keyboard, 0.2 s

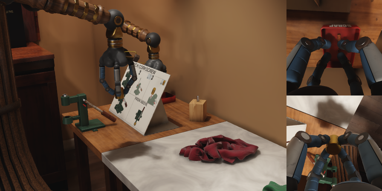R -121 438 1525, 0 100 0, -100 0 -7, 30, tips 0 -27 179, 25 0 178, 0 22 178, -24 -1 179. L 39 616 2123, 0 100 0, -96 1 26, 29, tips 0 24 179, 24 0 179, 0 -24 179, -24 0 179. Base. Camera 699, -1 29 96, 100 5 0

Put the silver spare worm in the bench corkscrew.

R> x15 L> d21 r6 s29
